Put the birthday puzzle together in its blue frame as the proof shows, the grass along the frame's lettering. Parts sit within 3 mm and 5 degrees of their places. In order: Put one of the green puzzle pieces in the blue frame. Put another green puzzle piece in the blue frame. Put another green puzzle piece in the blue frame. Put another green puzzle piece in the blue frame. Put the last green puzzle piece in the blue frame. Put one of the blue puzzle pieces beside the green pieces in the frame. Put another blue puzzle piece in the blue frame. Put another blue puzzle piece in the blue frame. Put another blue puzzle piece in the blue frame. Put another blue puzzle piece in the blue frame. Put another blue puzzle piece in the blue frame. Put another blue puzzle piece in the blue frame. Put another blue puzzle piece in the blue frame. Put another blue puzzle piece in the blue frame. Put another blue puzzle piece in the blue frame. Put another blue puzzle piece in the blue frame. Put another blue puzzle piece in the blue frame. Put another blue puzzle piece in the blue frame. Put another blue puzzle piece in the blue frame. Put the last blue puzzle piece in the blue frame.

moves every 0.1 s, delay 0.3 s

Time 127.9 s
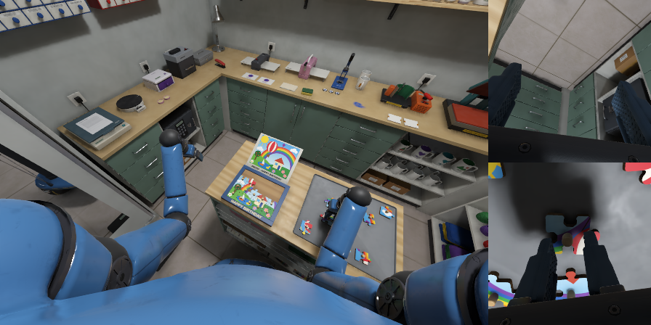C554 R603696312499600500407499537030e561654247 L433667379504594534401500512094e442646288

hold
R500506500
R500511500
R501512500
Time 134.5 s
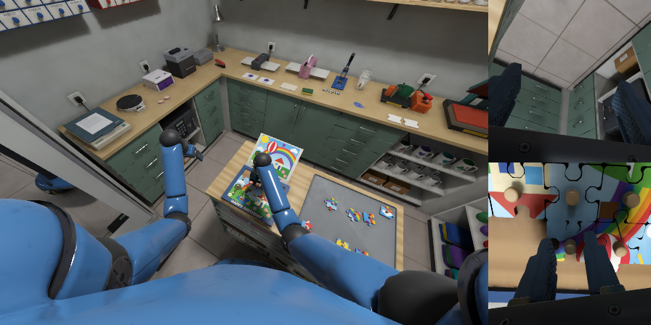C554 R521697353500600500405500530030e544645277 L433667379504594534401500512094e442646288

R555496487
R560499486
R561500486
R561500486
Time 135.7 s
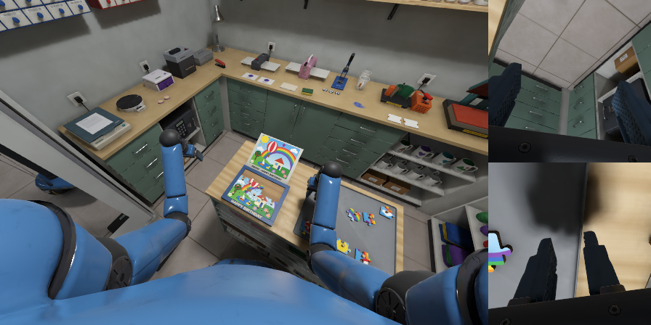C554 R589693338500600500404499528030e563651264 L433667379504594534401500512094e442646288

R533507493
R518505497
R507503499
R502501499500499499500
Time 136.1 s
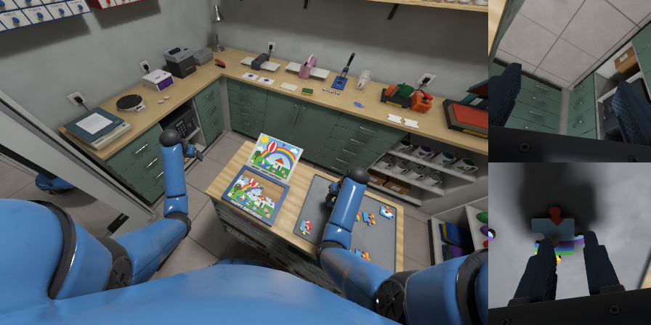C554 R612695332499600500404499527030e571650265 L433667379504594534401500512094e442646288

hold
hold
R499505500
R499511500
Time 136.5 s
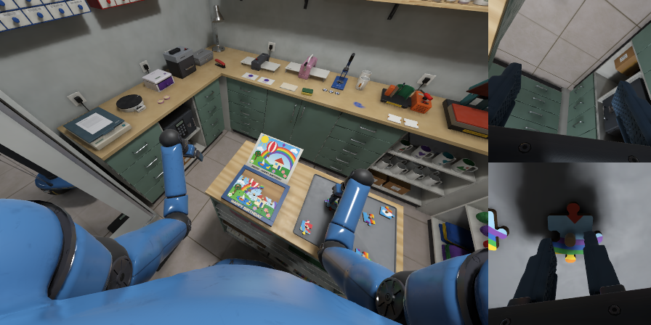C554 R615696332500600500404500526030e573649265 L433667379504594534401500512094e442646288

R500512500
R500510500
R500506500
hold
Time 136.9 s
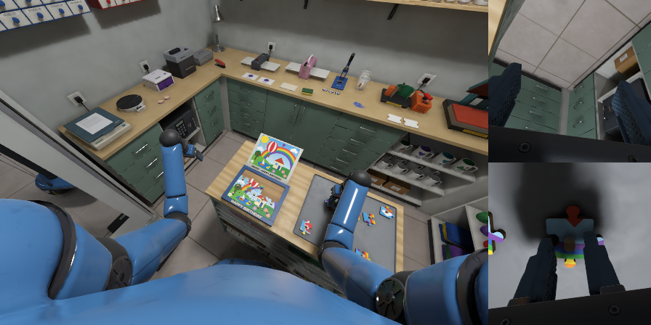C554 R615700332500600500403500526030e572649265 L433667379504594534401500512094e442646288

hold
hold
R500499500500500500470
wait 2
R500500500
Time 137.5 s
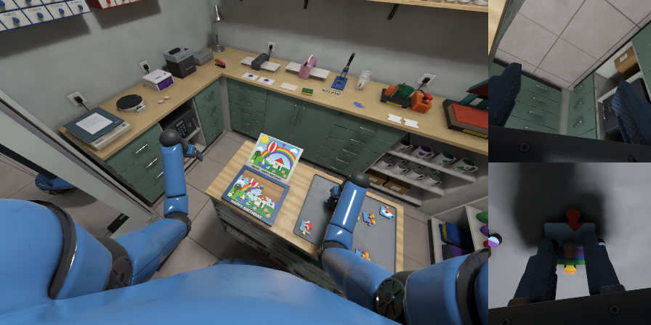C554 R615702332500600500403500526030e572650265 L433667379504594534401500512094e442646288

hold
hold
R500497500
R500491500
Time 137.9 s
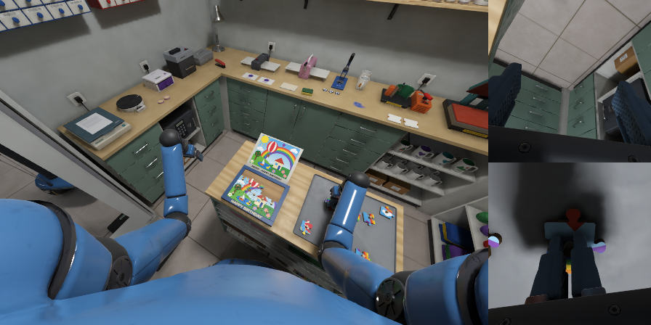C554 R615702332500600500403500526010e572650265 L433667379504594534401500512094e442646288

R497484500
R492479501500501500500
R479479503500501500500
R462482507500501500500
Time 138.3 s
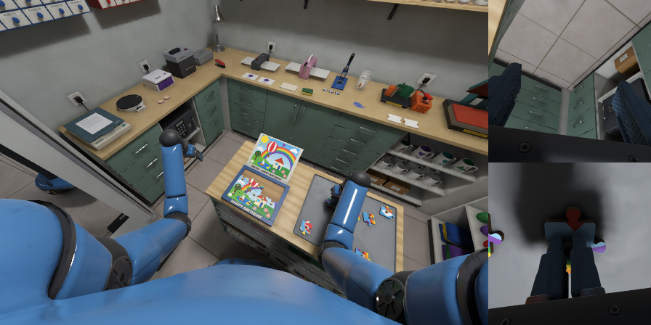C554 R615699332500600500404500526010e572649265 L433667379504594534401500512094e442646288

R448488510500501500500
R440495511500501501500
R437499511500502501500
R437500511
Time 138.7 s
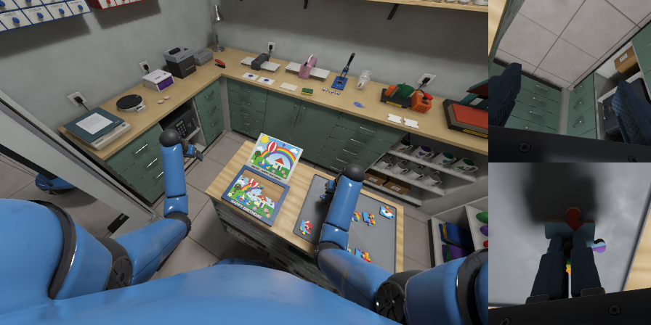C554 R603691334501600500404501528010e569650264 L433667379504594534401500512094e442646288

R437501511500501501500
R437500512500502501500
R437500512
R436500512500501501500
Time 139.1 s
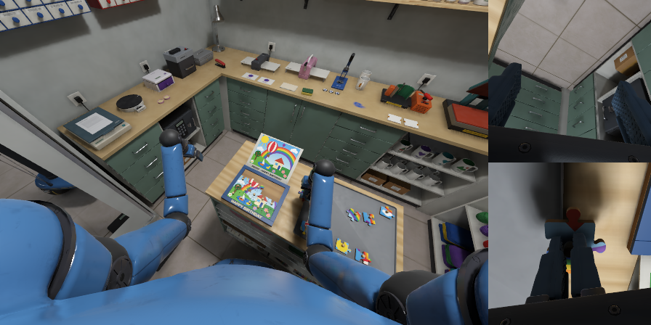C554 R575690339501600500405501530010e561651263 L433667379504594534401500512094e442646288

R439501511500502501500
R444502511
R457506508
R474509505
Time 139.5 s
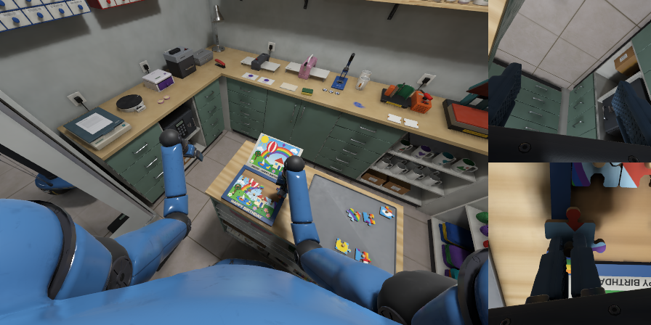C554 R547690344501600500405501532010e554651266 L433667379504594534401500512094e442646288

R488510502501501500500
R496509501
R500506500
hold
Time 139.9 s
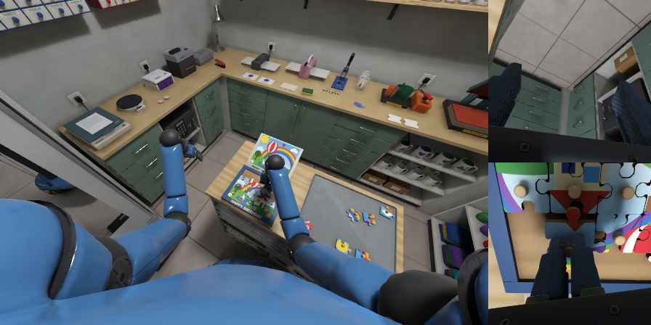C554 R532693347500600500406500533010e549649270 L434667379504594534401500512094e443646288

hold
hold
R500501500
R500503500500499501500
R500504500
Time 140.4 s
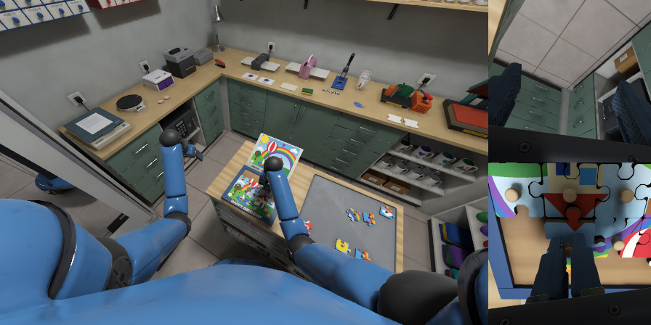C554 R531695347500600500406500534010e549649270 L433667379504594534401500512094e442646288

R500505500500500500500
R500506500
R500506500
hold
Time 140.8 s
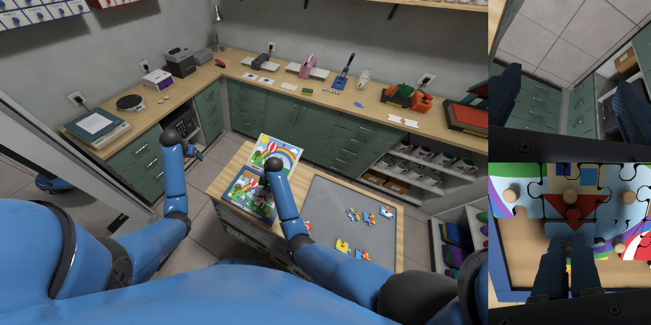C554 R531697347500600500406500533010e549649270 L433667379504594534401500512094e442646288

hold
hold
R500500499500500500520
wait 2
R500500500
hold
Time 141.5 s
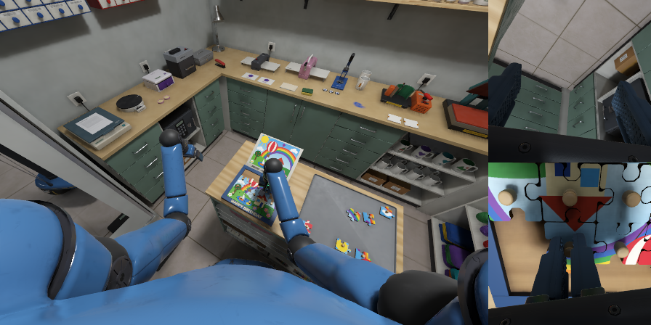C554 R531699347500600500406500533010e549649269 L433667379504594534401500512094e442646288

hold
R500498500
R500495500
R503491499
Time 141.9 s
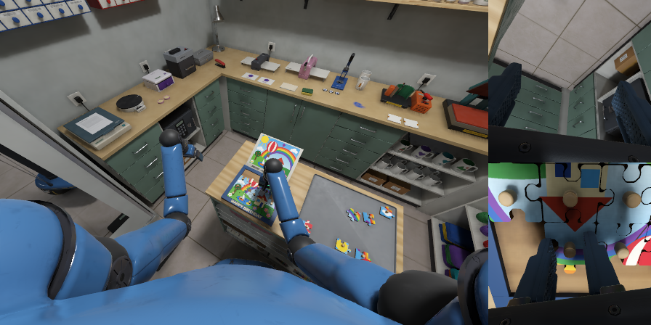C554 R531699347500600500406500533030e549649269 L433667379504594534401500512094e442646288

R508488498
R520488494
R537490489
R550494486
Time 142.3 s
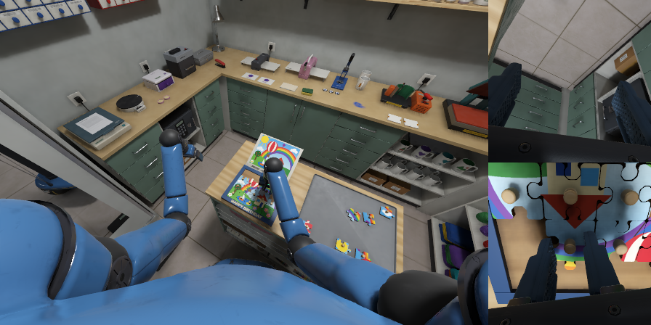C554 R532697347500600500406500533030e549649269 L433667379504594534401500512094e442646288

R557498484
R561500484500499500500
R561500484
R561500483
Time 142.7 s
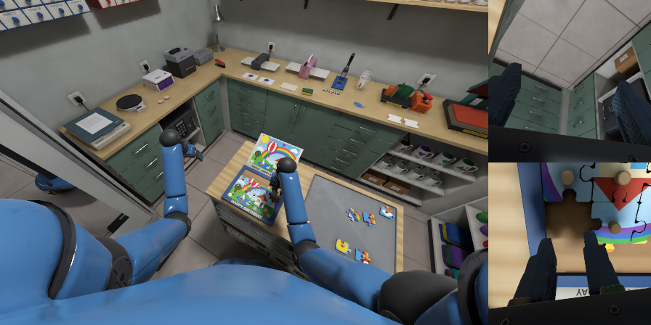C554 R546693343500600500406500533030e554651265 L433667379504594534401500512094e442646288

R561500483
R561500483
R562500484499499499500
R562500484
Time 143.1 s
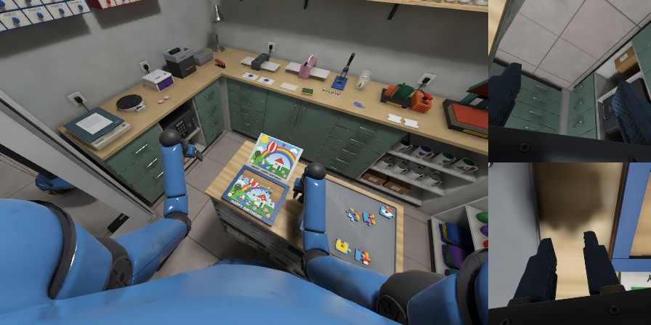C554 R573693336499600500405499532030e559653259 L433667379504594534401500512094e442646288

R562500484
R562500484
R561502484
R559504484500499499500
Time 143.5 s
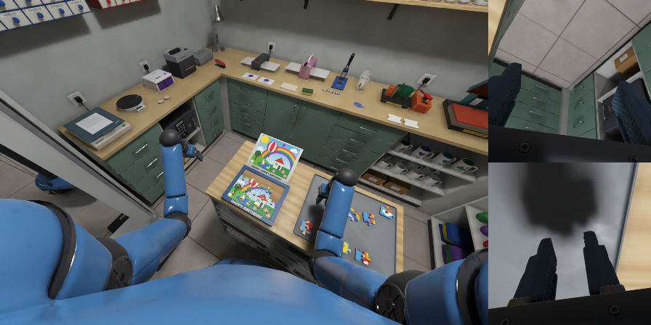C554 R600693328499600500405499531030e566652259 L433667379504594534401500512094e442646288

R555506485
R542507489
R525506494
R511504497
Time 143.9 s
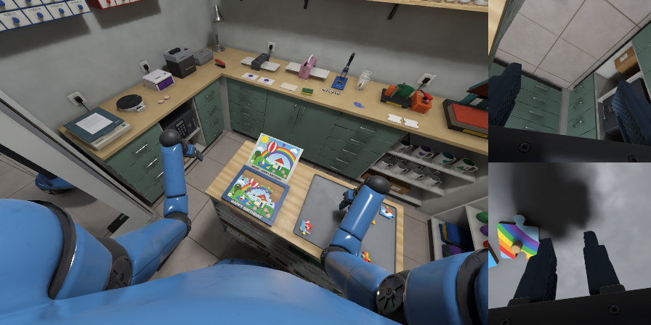C554 R626694321499600500405499531030e576650262 L433667379504594534401500512094e442646288

R504501499
hold
hold
hold
